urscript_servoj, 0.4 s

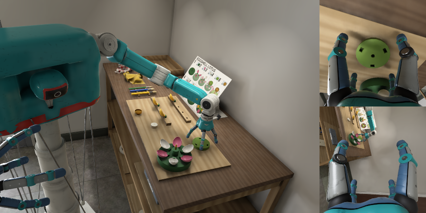R joints 79 70 -82 87 -3 60 154, 490 -176 429, -7 97 -24, 92 15 37, 126, tips 0 -73 123, 72 0 123, 0 72 123, -72 0 123. L joints 18 55 -14 66 -122 83 26, 409 588 52, 0 0 -100, 84 54 0, 126, tips 0 72 123, 74 0 123, 0 -71 124, -74 0 123. Torso joints 602. Base. Camera 863 -262 769, -58 64 -51, 71 70 8
servoj([1.3784, 1.2257, -1.4254, 1.5214, -0.0448, 1.0493, 2.6833]) # right
rq_move(0) # right
set_thumb([0.000, -0.073, 0.123]) # right
set_index([0.072, 0.000, 0.123]) # right
set_middle([0.000, 0.072, 0.123]) # right
set_ring([-0.072, 0.000, 0.123]) # right
servoj([0.3131, 0.9680, -0.2408, 1.1582, -2.1281, 1.4470, 0.4516]) # left
rq_move(0) # left
set_thumb([0.000, 0.072, 0.123]) # left
set_index([0.074, 0.000, 0.123]) # left
set_middle([0.000, -0.071, 0.124]) # left
set_ring([-0.074, 0.000, 0.123]) # left
set_torso([0.602])
set_base([0.000, 0.000, 0.0000])

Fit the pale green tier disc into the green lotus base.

servoj([0.3181, 0.9542, -0.2502, 1.1309, -2.1353, 1.4270, 0.4404]) # left
rq_move(12) # left
set_thumb([0.000, 0.067, 0.123]) # left
set_index([0.068, 0.000, 0.123]) # left
set_middle([0.000, -0.068, 0.123]) # left
set_ring([-0.068, 0.000, 0.123]) # left
